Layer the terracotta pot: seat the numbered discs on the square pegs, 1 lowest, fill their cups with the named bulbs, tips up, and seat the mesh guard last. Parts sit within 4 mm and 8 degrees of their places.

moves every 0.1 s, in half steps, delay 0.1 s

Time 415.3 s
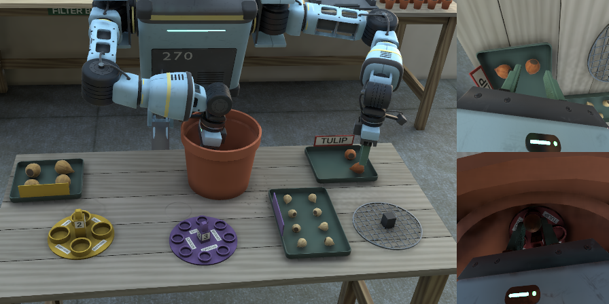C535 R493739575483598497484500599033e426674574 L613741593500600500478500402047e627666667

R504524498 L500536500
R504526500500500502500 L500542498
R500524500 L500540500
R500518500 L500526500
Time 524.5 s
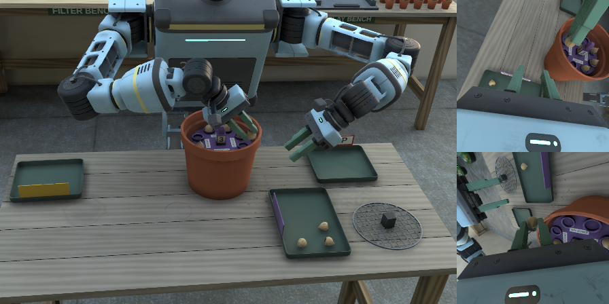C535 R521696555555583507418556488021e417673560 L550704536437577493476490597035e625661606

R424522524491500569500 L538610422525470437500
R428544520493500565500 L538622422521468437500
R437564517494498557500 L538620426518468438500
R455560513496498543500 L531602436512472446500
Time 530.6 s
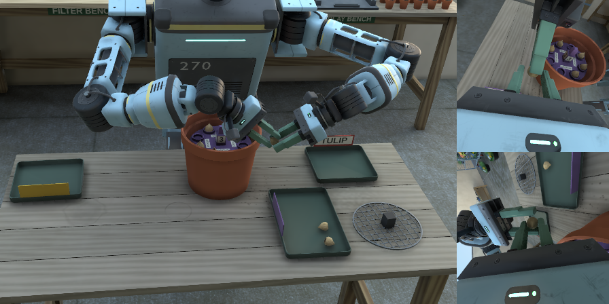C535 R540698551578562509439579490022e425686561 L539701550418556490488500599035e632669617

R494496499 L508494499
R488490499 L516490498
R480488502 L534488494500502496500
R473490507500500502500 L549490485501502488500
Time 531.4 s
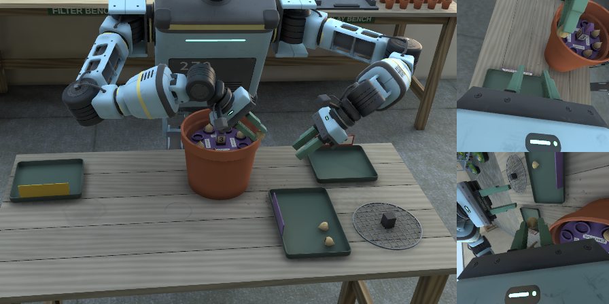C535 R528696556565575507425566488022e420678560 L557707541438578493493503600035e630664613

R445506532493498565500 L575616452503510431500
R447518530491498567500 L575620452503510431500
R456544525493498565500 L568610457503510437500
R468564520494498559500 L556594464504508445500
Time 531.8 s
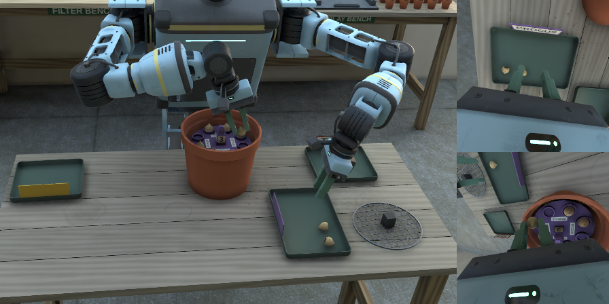C535 R517701562522598502404522485022e430664557 L573731531482598498502502600035e620664600

R483560510495498543500 L537564474504506463500
R494542503497498525500 L519534486502504482500
R498522502499500510500 L508514495499502492500
hold
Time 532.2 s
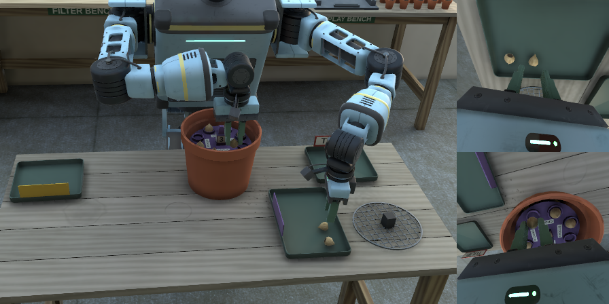C535 R514711563500600500401500484022e438664557 L578740527500600500506500600035e614666594

R500500500500500500500
hold
hold
R500502500 L498504500
R500506500498500498500 L498510500
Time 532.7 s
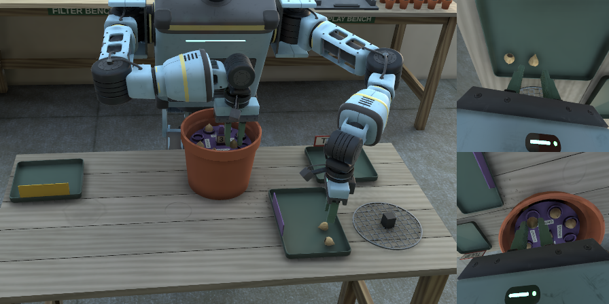C535 R514711563500600500401500484022e438664557 L578740527500600500506500600035e614666594

R500514500496500498500 L500524500
R500520500496500498500 L500536500e493510495
R500524500e496506500 L500542500
R498524500 L500540500
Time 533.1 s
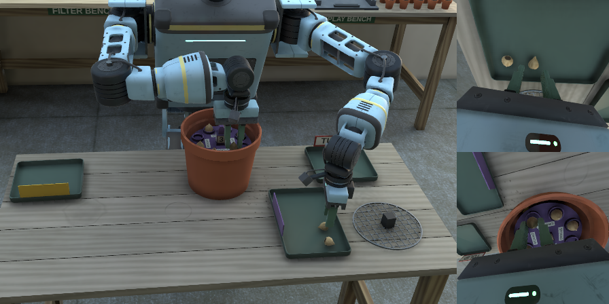C535 R514714563501600498401501484022e437665557 L578746528500600500506500600035e612668593

R500516500 L500528500
R500510500 L500516500
hold
R500500500500500500506 L500502500500500500486
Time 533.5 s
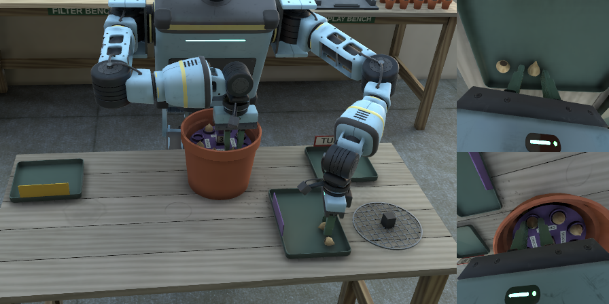C535 R514717563501600498401501484022e437666557 L578752528500600500506500600035e612671593

hold
R500500500
hold
L498498502
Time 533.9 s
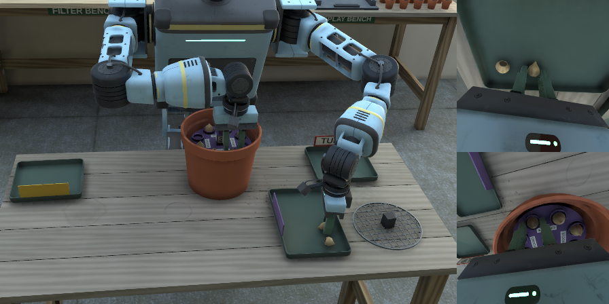C535 R514717563501600497401501484028e437666557 L578752527500600500506500600023e612671593

R500492500 L498492502500500500497
R500478500 L496480502500498502500
R504450500500500496500 L483450510499496512500
R510424495501500488500 L464420520497496526500
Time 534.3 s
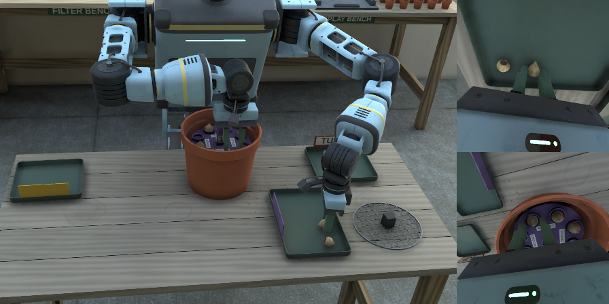C535 R515712563502600497401502484028e437663557 L576746529496600500504500600023e614669594

R521412488505500473500 L439396533495494543500
R534418478507502457505 L418386545496490557500
R545444469510502445500 L409378550497488565500
R553472464511502436500 L405378554497490569500
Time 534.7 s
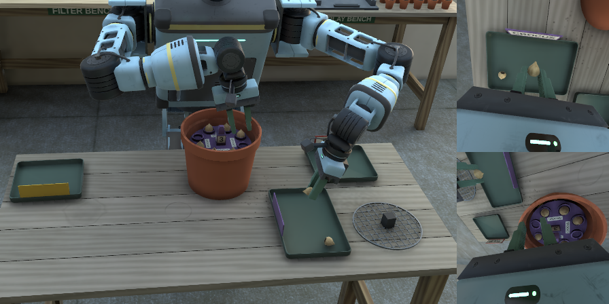C535 R522695559531595502406531486033e430663557 L560722538459591495496504600023e625665606

R554490464511502432500 L405390552499492568500e536508553
R551498466511502434500 L411408550501492566500e527514543
R541502473508502445500 L430440538500494552500
R530504481508502459500 L452470525500496536500
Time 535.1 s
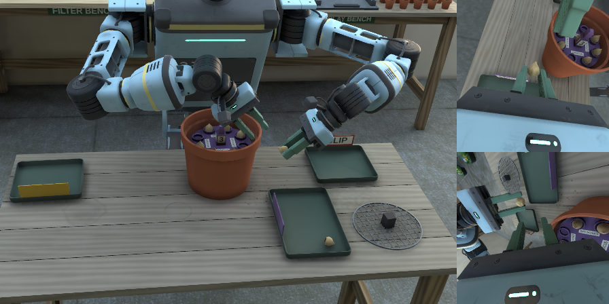C535 R532693552571570508430571491033e422680560 L542703548424564490489502599023e631667615

R517502490503500475500 L473486513500498522500
R508502495501500490500 L490496505
L498502502
hold
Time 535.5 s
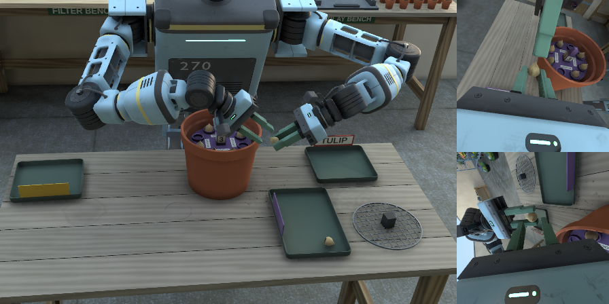C535 R535693550578561510439579492033e421685562 L538701550418556490488500599023e632669617

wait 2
R502502500
R504504502500500498500
R510508501
R516514502498500498500
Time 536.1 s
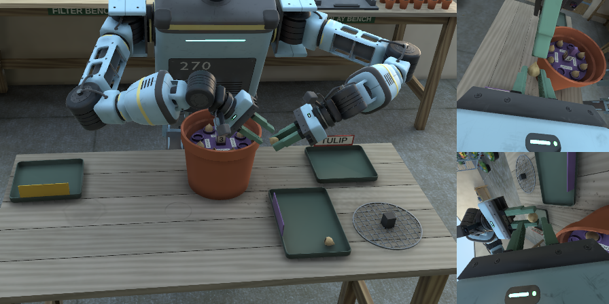C535 R535694551579561510440579492033e422686562 L538701550418556490488500599023e632670617

R521516504
R521516504
R514510501
R508506499
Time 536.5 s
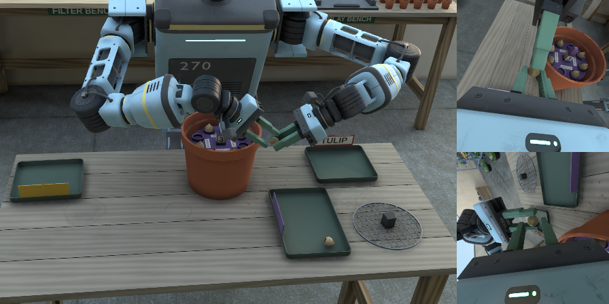C535 R539697551579561509440579491033e425688562 L539701550418556490488500599023e632670617

hold
R500500500500500500487
hold
hold
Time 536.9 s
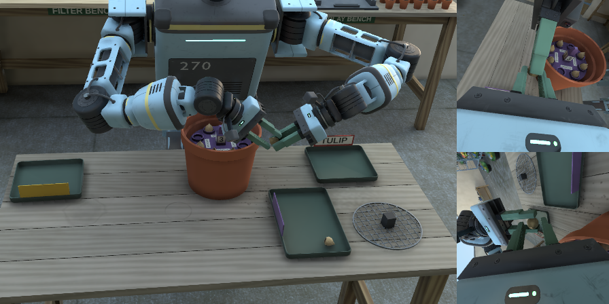C535 R540698551579561509440580491025e425688562 L538701550418556490488500599023e632670617

hold
L500500500500500500512
R500500500500500500497
hold
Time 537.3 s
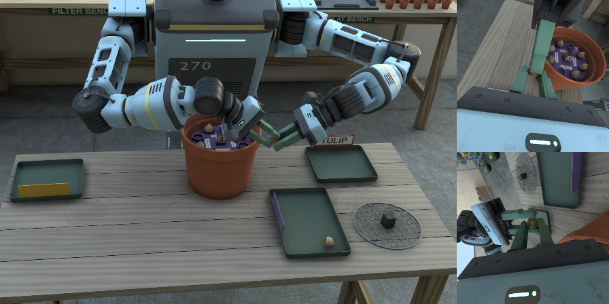C535 R540698551579561509440580491022e425688562 L539701550418556490488501599035e632670617

hold
hold
R494496501 L506496501
R488492499 L514490501
R482490504 L524484497
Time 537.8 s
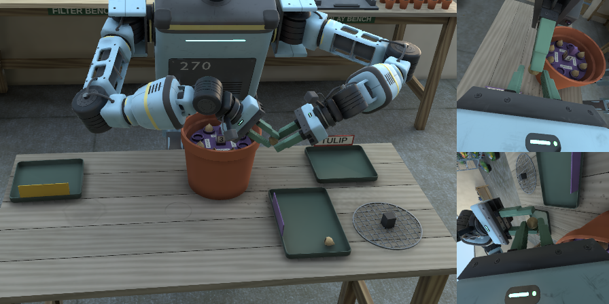C535 R539697551579561509440580491022e425688562 L539701550418556490488500599035e632669617

R479490514498500502500 L533484490500500498500
R475494529491494511500 L541494471499502486500
R470498541484488522500 L547510453497506474500
R465500548478480537500 L556540436496510458500
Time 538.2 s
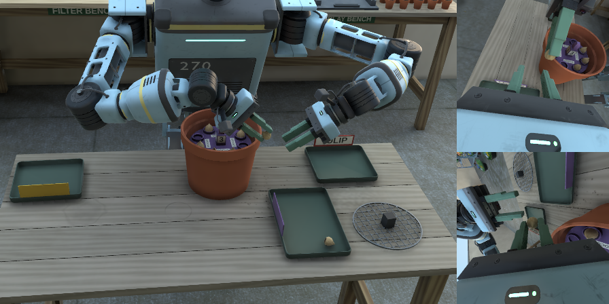C535 R533695557573567508434574484022e421683561 L549699544424564491490503599035e631667616

R464500554471472549500 L565568427494514442500
R466500556470464556500 L566596425495518434500
R466504554472460557500 L568614424497520432500e435490420
R469524546478458559500e570430493 L568622422499520432500e421498418
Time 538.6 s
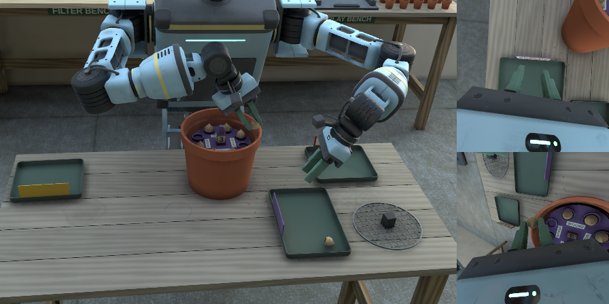C535 R525696569539592504420537452022e430667557 L563719528459591496506507600035e620664600

R477546533484458556500 L565614427499520436500e415508423
R488560519489464547500 L552594442502518447500
R495562511492472535500 L538570460502512460500
R498540504496484521500 L522538478499506476500
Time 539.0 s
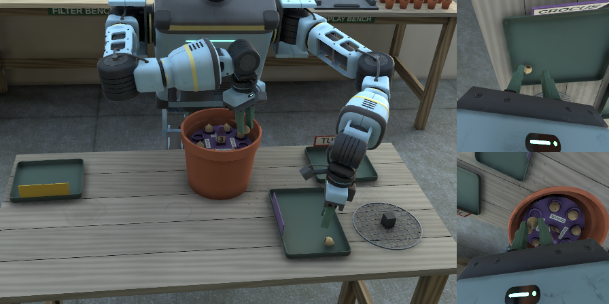C535 R522707573507600501428505431022e442661557 L574737516493600500520501598035e606666588

R500520502499494508500 L507516491
R500506500
R500502500500500500500
L500502500
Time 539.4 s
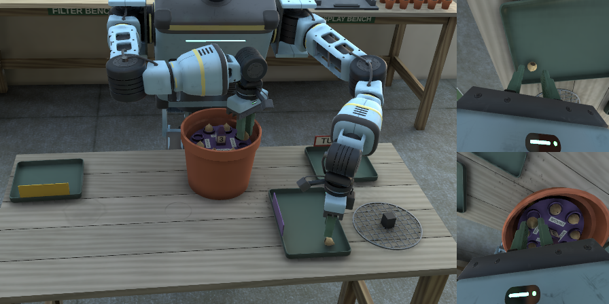C535 R522711573500600500431500428022e447662558 L575740514500600500521500598035e601668585

hold
hold
R500502500 L500504500500502500500
R498506500 L500510498
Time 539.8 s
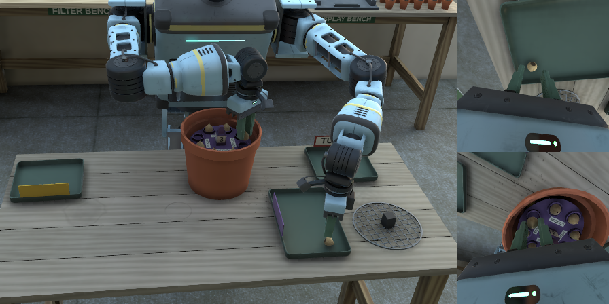C535 R522711573500600500431500428022e447662558 L575741514500600500522500598035e601668585

R498514498502500498500 L500524498
R498520498 L500536500
R498524500 L500542500
R500522500 L500540500
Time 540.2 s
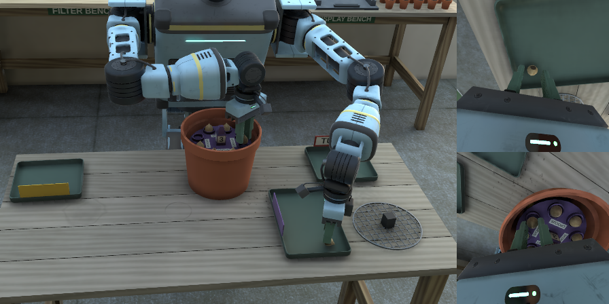C535 R521715573501600501431501428022e446664558 L575748514500600500522500598035e600672585

R500516500 L500530502
R500508500 L500514500
R500502500
R500500500500500500506 L500502500500500500486
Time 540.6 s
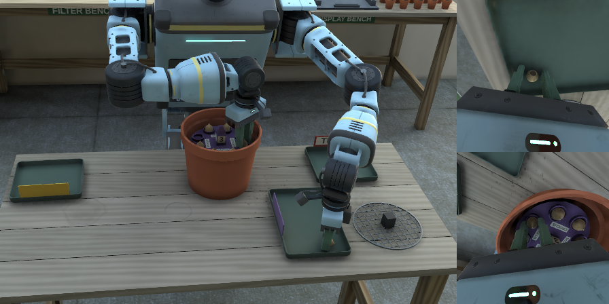C535 R521717573501600501431501428022e446666558 L575752514500600500522500597035e599674584

hold
hold
hold
L500498500
R500492500 L500492500500502500497
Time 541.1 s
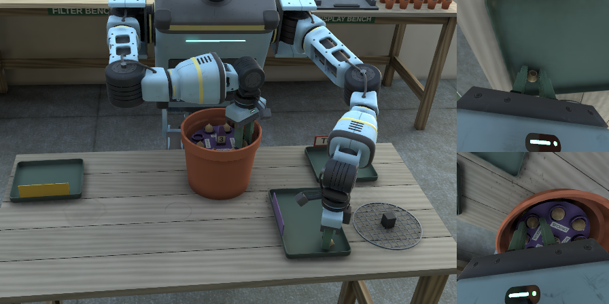C535 R521717573501600501431501428028e446666558 L575752514500600500522500597023e599674584

R500478500502502498500 L498480502500504500500
R502450496502504496500 L491450511499516506500
R505426489501508492500 L478422520497534512500
R514414478504518477500 L465396532494556519500
